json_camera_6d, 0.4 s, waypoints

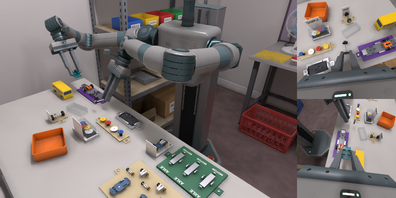R -375 -138 1155, 39 92 6, -73 35 -58, 33. L -196 -8 1045, -44 87 22, -53 -45 72, 23. Base. Camera 589, 0 -86 -52
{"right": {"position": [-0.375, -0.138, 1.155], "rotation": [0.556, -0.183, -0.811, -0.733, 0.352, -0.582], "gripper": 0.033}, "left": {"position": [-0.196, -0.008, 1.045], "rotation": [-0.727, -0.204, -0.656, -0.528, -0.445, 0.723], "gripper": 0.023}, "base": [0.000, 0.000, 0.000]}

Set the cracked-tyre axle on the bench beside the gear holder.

{"right": {"position": [-0.376, -0.138, 1.156], "rotation": [0.557, -0.182, -0.810, -0.733, 0.351, -0.583], "gripper": 0.026}, "left": {"position": [-0.192, 0.028, 1.057], "rotation": [-0.734, -0.207, -0.647, -0.520, -0.441, 0.732], "gripper": 0.017}, "base": [0.000, 0.000, 0.000]}
